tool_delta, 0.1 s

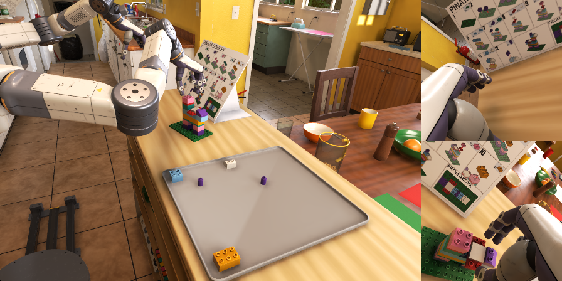R -63 320 910, 0 100 0, 84 0 55, 41, tips 15 19 124, 23 75 126, 6 74 125, -10 41 63, -21 39 57. L -291 247 1106, 0 100 0, -69 0 -72, 96, tips 15 12 123, 21 -106 124, 4 -106 125, -13 -107 122, -28 -104 102. Camera 495, 2 50 87, 100 -4 0

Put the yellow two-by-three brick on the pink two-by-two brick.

R448479496500500522499t500501500i500500500m500500500r500499502l500500501 L500500500
